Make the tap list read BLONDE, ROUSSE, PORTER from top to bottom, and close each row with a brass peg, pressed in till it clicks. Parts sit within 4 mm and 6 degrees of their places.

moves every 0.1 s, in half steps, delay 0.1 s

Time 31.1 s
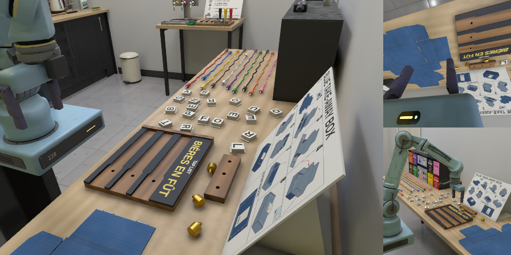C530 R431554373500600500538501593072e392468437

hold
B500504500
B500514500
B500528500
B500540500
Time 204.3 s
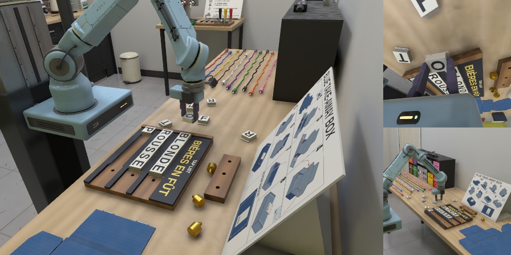C530 R496601445500600500585500448035e460499499

R432500418500494500500
R434500419500494500500
R432500418500494500500
R432500418500496500500
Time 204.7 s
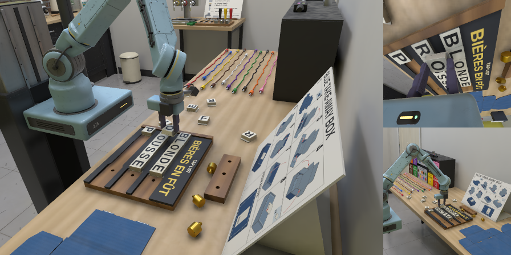C530 R479601424500600500588500452035e455496482

R432500418499496501500
R434498419499494501500
R434498419500494500500
R432500418500494500500
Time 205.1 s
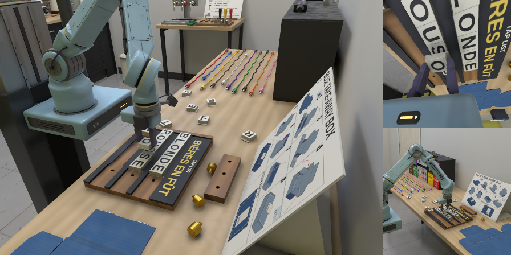C530 R466601409500600500590500456035e452495471

R432500418
R434500419499496499500
R434502419500494500500
R435506421500494500500
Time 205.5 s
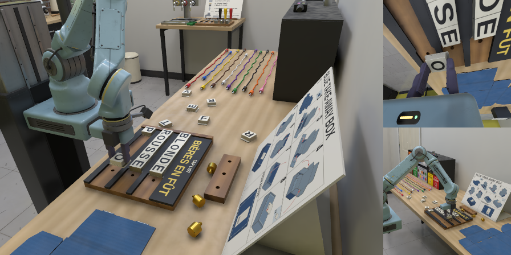C530 R449601389500600500592500460035e443498452

R439512425500494500500
R452520441
R467526460499498501500
R483520480497498500500
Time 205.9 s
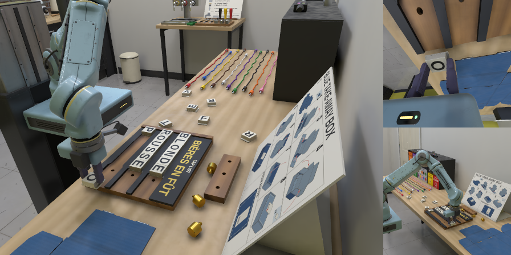C530 R438605376500600500593500463035e438503440

R493512493
R499504499500500500500
hold
hold
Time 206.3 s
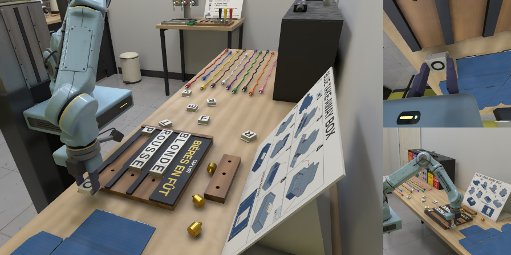C530 R437607375500600500593500463035e438504439

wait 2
R500506506
R500514511499502501500
R507512524
R515506538e516492526
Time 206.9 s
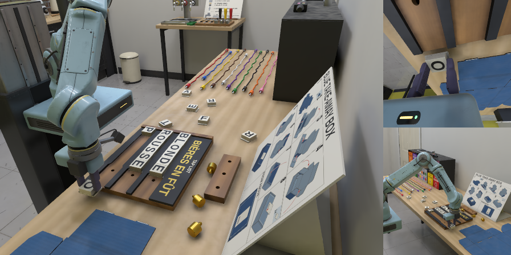C530 R438609378500600499593500462035e439504440

R523506558e520486539
R528508573e522480546
R535506588
R540506600
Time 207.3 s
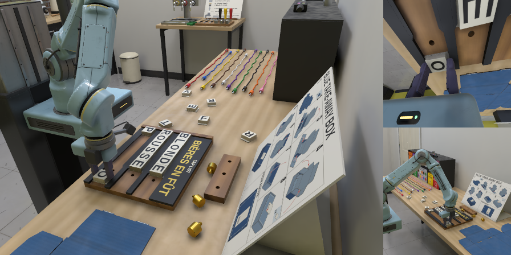C530 R443610390499600499593500462035e442501447

R543504606
R542504607
R542504607
R543504606
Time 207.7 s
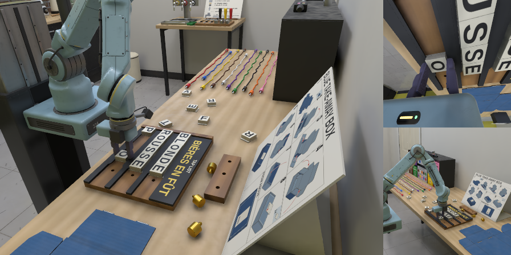C530 R452610412499600499593500462035e446495462

R540504600
R535504588
R524504560
R513504534
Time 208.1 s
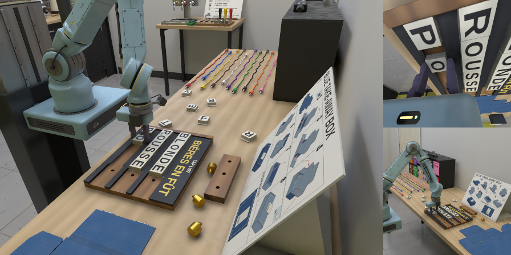C530 R460610432499600499593500463035e449491477

R507504513
R501502504500502500510
R500502500500500500507
hold
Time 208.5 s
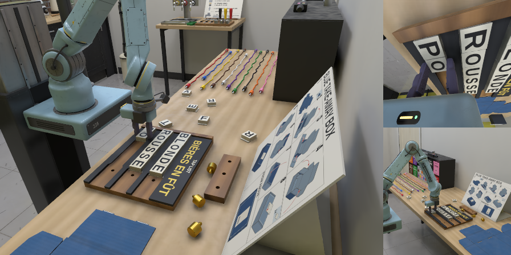C530 R462610435499600499593500462042e449490480

hold
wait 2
R506484503500504500500
R515468513500510500500
R535470539500522500500
